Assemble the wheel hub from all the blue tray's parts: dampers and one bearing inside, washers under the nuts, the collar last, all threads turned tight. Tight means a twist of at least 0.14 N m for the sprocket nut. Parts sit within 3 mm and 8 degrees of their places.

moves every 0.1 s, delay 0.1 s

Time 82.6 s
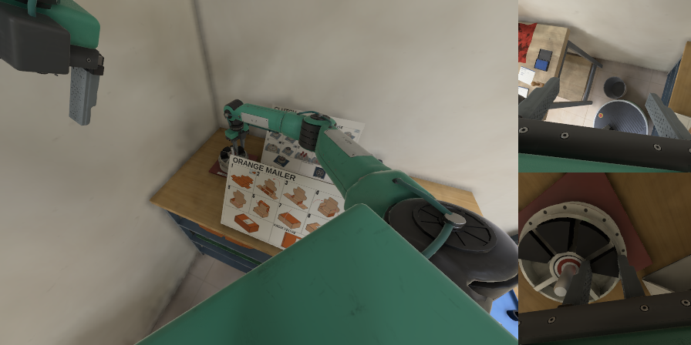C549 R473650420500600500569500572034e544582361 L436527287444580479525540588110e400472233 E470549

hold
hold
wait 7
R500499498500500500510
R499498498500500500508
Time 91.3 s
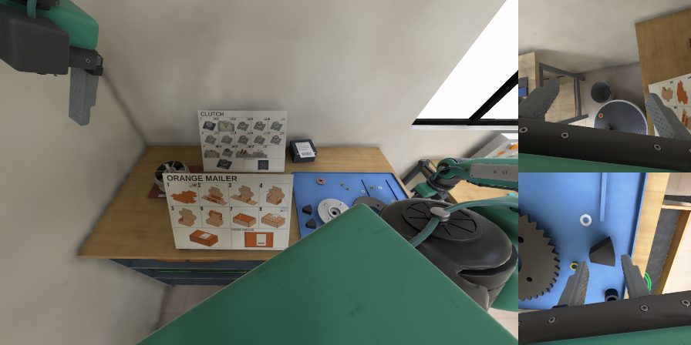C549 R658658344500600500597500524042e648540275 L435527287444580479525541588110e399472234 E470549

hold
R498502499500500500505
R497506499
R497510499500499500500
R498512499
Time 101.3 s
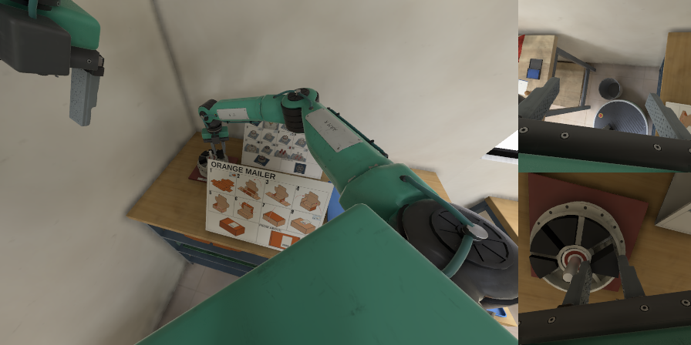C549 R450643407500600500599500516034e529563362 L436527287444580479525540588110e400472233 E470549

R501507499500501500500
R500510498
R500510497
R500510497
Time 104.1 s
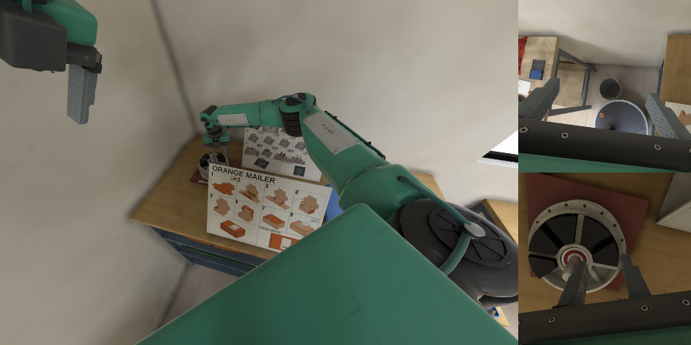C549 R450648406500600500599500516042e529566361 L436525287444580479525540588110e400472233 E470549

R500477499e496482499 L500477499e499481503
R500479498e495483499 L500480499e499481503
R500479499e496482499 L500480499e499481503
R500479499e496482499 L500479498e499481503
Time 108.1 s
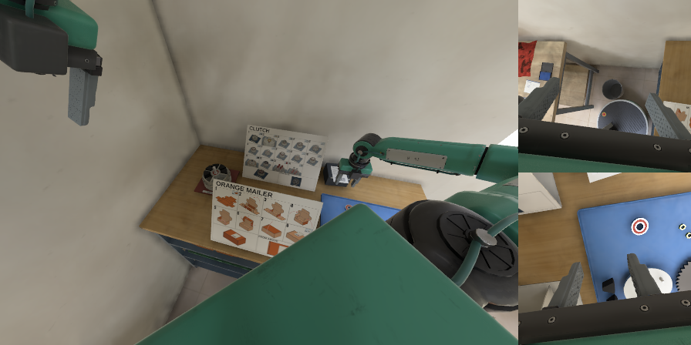C549 R591654360500600500597500477057e645560295 L435526287444580479525541588110e399472233 E470549

R478521441e504498486
R479525443500501500500e501493499
R481532447e495488519
R484539456e487489537 Le501499502
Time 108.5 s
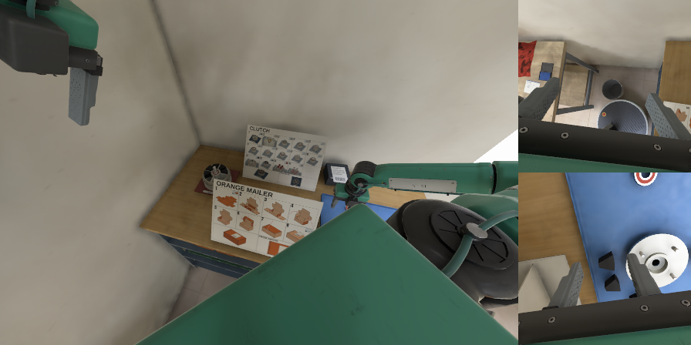C549 R584664340501600501597500476057e647559293 L435527287444580479525540588110e399472234 E470549

R488544468e483499547
R492542478e482509543
R497530489e487511529
R499517495e492508516
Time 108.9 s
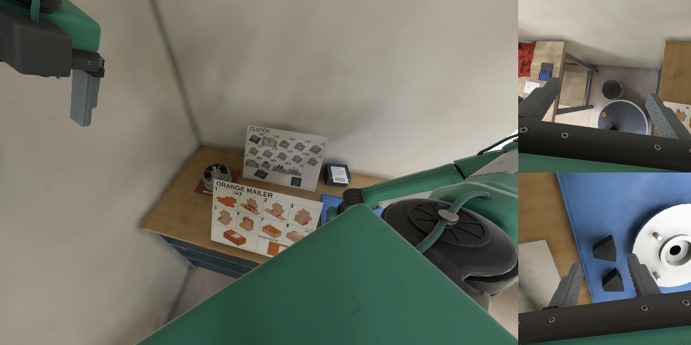C549 R579683327500600500597500476057e640558309 L435527288444580479525541588110e399472234 E470549

R500506498e496504506
Re500501503
hold
hold
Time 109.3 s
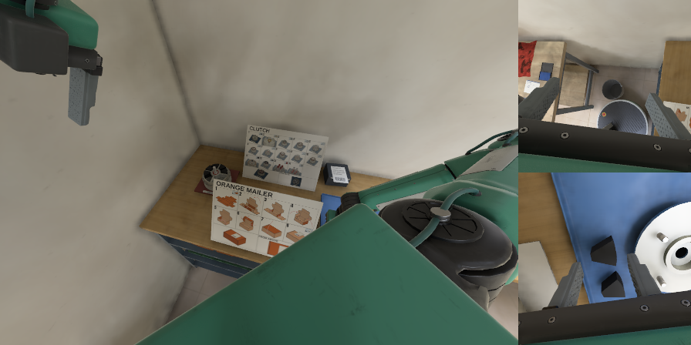C549 R579685327500600500597500476057e638560313 L435527287444580479525540588110e399472234 E470549

hold
hold
hold
R499498499
hold
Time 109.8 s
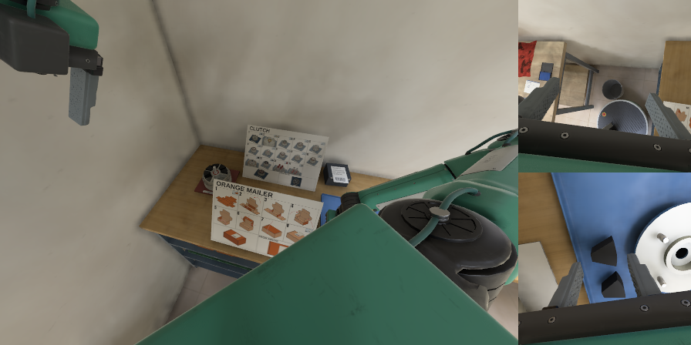C549 R579685327500600500597500476057e638560313 L435527287444580479525541588110e399472233 E470549

hold
hold
R500503500500500500490
R500507500
R500511500500501500500
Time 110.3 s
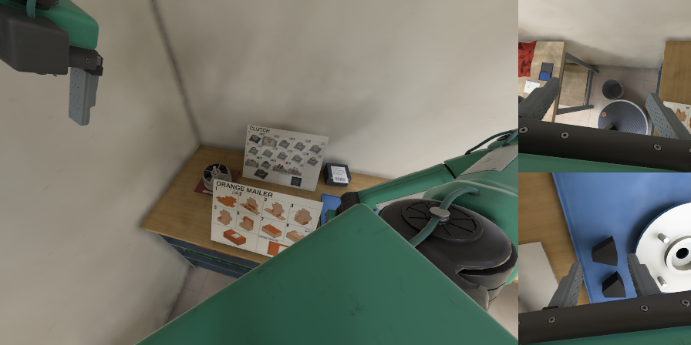C549 R579686327500600500597500476048e638560314 L435527287444580479525540588110e399472234 E470549

R500513500
R500511499
R500507499
R500503498
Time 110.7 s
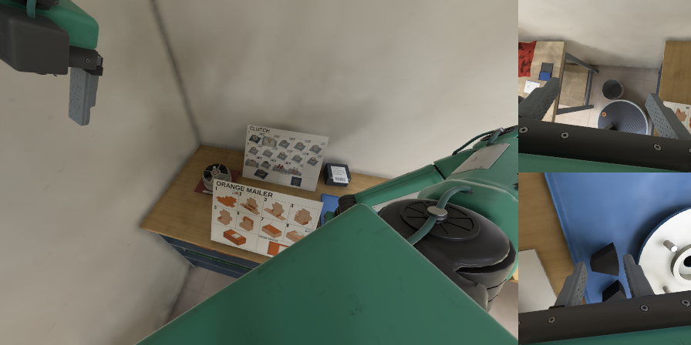C549 R579692328500600500597500475047e635563318 L435527287444580479525541588110e399472233 E470549

hold
hold
hold
R500499499500500500483
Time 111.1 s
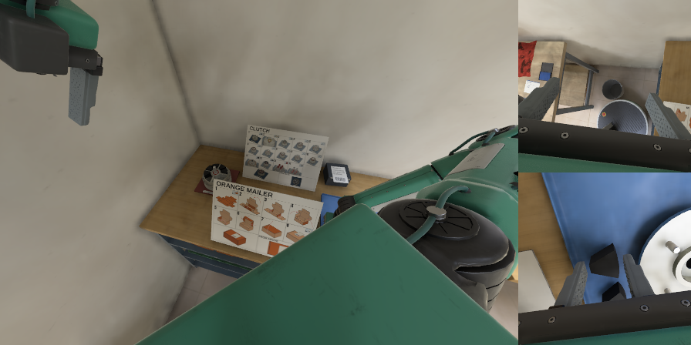C549 R579692328500600500597500475047e635563318 L435527287444580479525540588110e399472233 E470549

hold
hold
R499499499500500500492
R499498499
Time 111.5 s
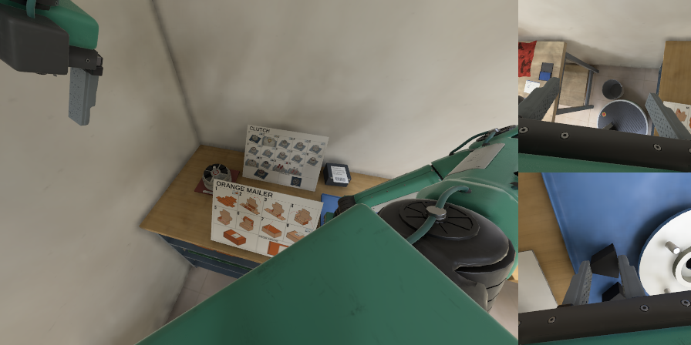C549 R579692328500600500597500475033e635563318 L435527287444580479525541588110e399472233 E470549

R499493499
R500484499500500500504
R500469499
R500456502501501500500
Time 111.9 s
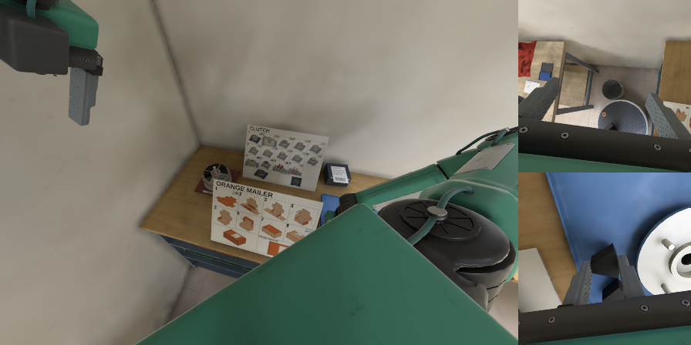C549 R579688328500600500597500475033e636561316 L435527287444580479525541588110e399472233 E470549

R504448512501503500500
R510448524500506500500
R515461540499509500500
R517477552500511500500
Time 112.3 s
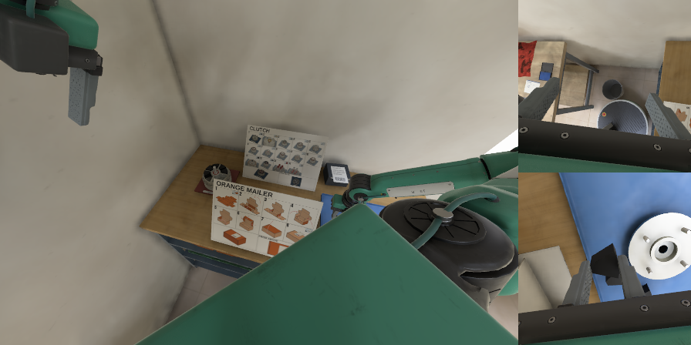C549 R583665339500600500594500467034e644552300 L435527287444580479525540588110e399472234 E470549

R510489561500512500500
R497496561500512500500
R475499551501512500500
R456499539501513499500
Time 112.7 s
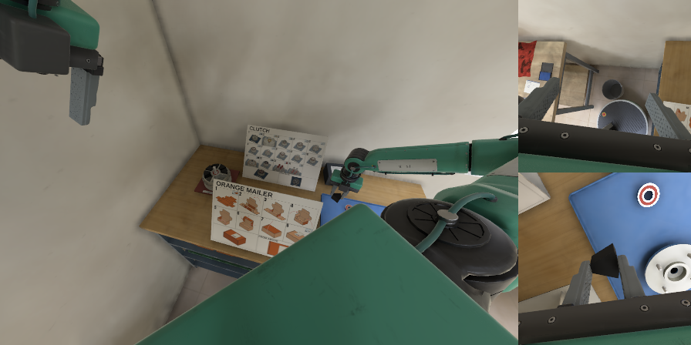C549 R581663362499600499587500451034e639557310 L435527287444580479525541588110e399472233 E470549

R444498530501513499500
R439498523501512500500
R437499517501512500500e465515544
R437499514501512500500e461513543
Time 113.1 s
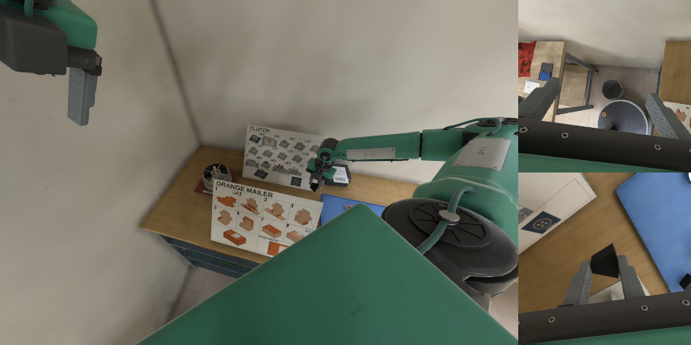C549 R556663374500600500576500435034e627564329 L435527287444580479525540588110e399472233 E470549

R437498512500512500500e458512541
R435499510500513500500
R435499509501513500500
R436498509501512500500
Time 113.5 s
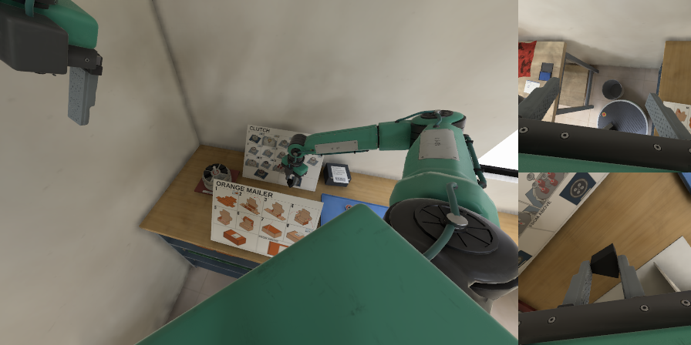C549 R529663379500600500563500422034e608570345 L435527287444580479525541588110e399472233 E470549

R436498509500512501500
R435498510500512501500e446509526
R436499510501512500500
R436498510501513500500
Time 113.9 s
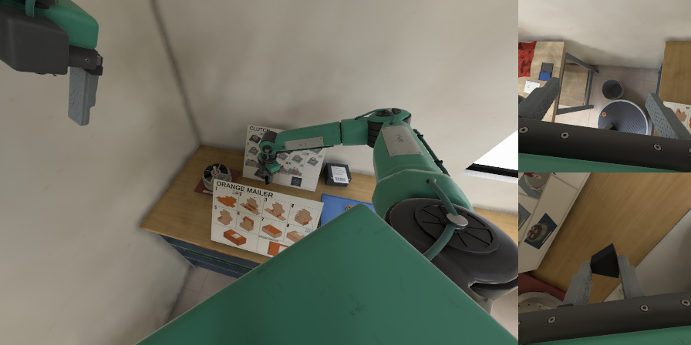C549 R505663383500600500550500413034e591574354 L435527287444580479525540588110e400472233 E470549

R435499509501513500500
R435499509501512500500
R436499509501512500500
R436498510501512501500e436506503
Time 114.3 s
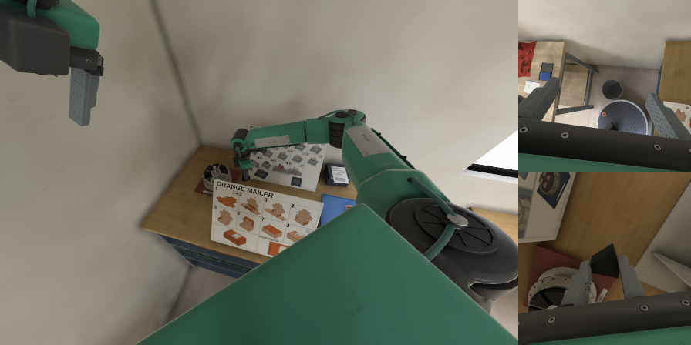C549 R478663387501600500532500405034e566578361 L436527287444580479525541588110e400472233 E470549

R437498510501511501500
R438499510501509501500
R445507508501506500500
R455513506501504500500
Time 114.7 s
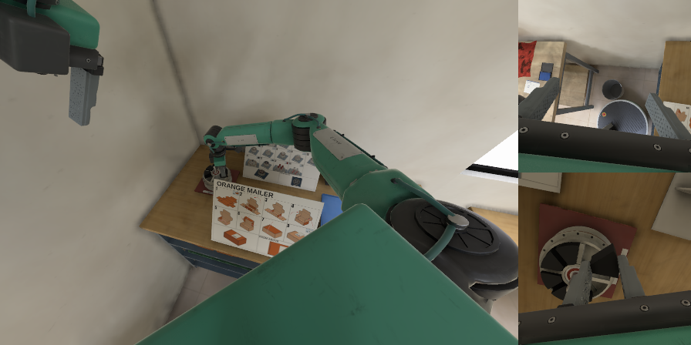C549 R448664392500600500517500401034e532582359 L436527287444580479525540588110e400472233 E470549

R475517503
R492516501
R502510500
R503503500
